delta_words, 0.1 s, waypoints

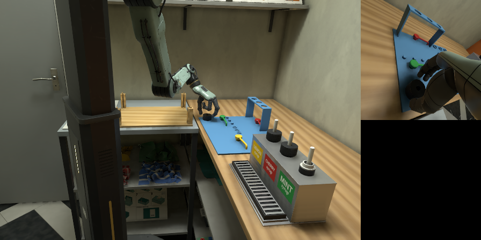R 168 485 1343, 4 100 -3, 86 -5 -50, 60, tips 19 16 149, 30 96 150, 8 96 150, -13 48 80. Base. Camera 533, 1 37 93, 100 -3 0

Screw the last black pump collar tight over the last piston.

R left 1 down 14 tipaway 0 close 1t500500500i501500500m500499500r500500500 B500500500
